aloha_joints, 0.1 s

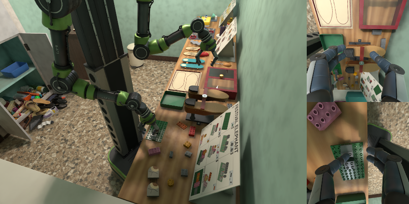R joints -36 -26 101 -11 -39 -161, 285 -85 51, -6 -2 -100, -91 -40 6, 41, tips 0 -29 146, 12 28 147, -12 29 147. L joints 38 -17 134 12 -80 163, 341 400 291, 0 0 -100, 94 34 0, 58, tips 0 38 145, 12 -37 147, -12 -37 147. Torso joints 816. Base. Camera 803 -517 869, -54 52 -66, 74 67 -8
[0.671, -0.290, 2.347, 0.209, -1.394, 2.850, 0.46, 0.000, 0.038, 0.145, 0.012, -0.037, 0.147, -0.012, -0.037, 0.147, -0.632, -0.454, 1.758, -0.199, -0.685, -2.811, 0.32, 0.000, -0.029, 0.146, 0.012, 0.028, 0.147, -0.012, 0.029, 0.147, 0.816, 0.000, 0.000, 0.000]

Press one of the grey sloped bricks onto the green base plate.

[0.671, -0.290, 2.347, 0.208, -1.394, 2.850, 0.46, 0.000, 0.038, 0.146, 0.012, -0.037, 0.147, -0.012, -0.037, 0.147, -0.631, -0.448, 1.726, -0.204, -0.660, -2.804, 0.32, 0.000, -0.029, 0.146, 0.012, 0.029, 0.147, -0.012, 0.029, 0.147, 0.816, 0.000, 0.000, 0.000]
